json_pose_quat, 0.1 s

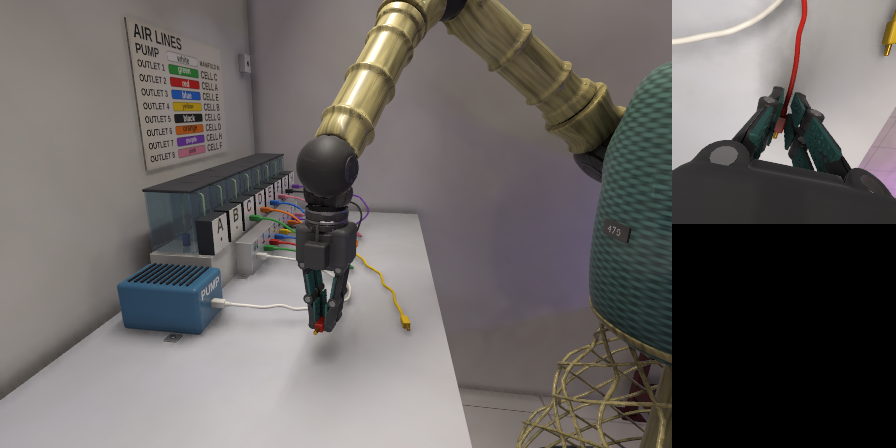R 705 97 71, 1 0 -100, -94 33 -1, 13. Base. Camera 689 629 379, 0 -96 -29, -100 0 1
{"arm": {"position": [0.705, 0.097, 0.071], "rotation": [0.006, -0.579, 0.815, -0.001], "gripper": 0.013}, "base": [0.000, 0.000, 0.000]}

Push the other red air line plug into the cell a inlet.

{"arm": {"position": [0.677, 0.057, 0.080], "rotation": [0.001, -0.509, 0.861, -0.003], "gripper": 0.000}}
